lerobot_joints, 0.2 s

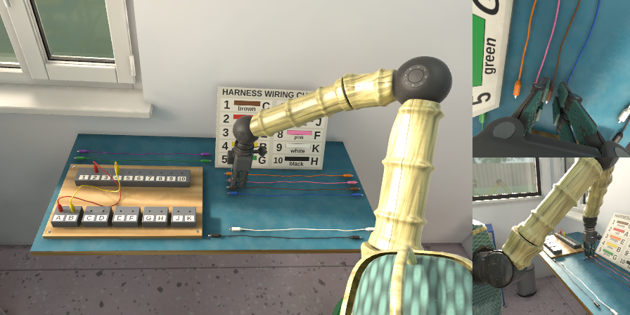R joints 163 38 -6 116 -47 -49 -24, 602 -468 43, 1 1 -100, -64 77 0, 18. Torso joints 464. Base. Camera 204 245 931, 37 -62 -69, -81 -58 10
{"j1.pos": 162.6, "j2.pos": 38.3, "j3.pos": -5.6, "j4.pos": 116.3, "j5.pos": -47.0, "j6.pos": -48.5, "j7.pos": -24.3, "grip.pos": 16, "t1.pos": 464.1, "forward.pos": 0.0, "left.pos": 0.0, "turn_left.pos": 0.0}

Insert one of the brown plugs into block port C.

{"j1.pos": 162.0, "j2.pos": 38.4, "j3.pos": -5.8, "j4.pos": 116.3, "j5.pos": -47.2, "j6.pos": -48.0, "j7.pos": -24.3, "grip.pos": 15, "t1.pos": 464.1, "forward.pos": 0.0, "left.pos": 0.0, "turn_left.pos": 0.0}
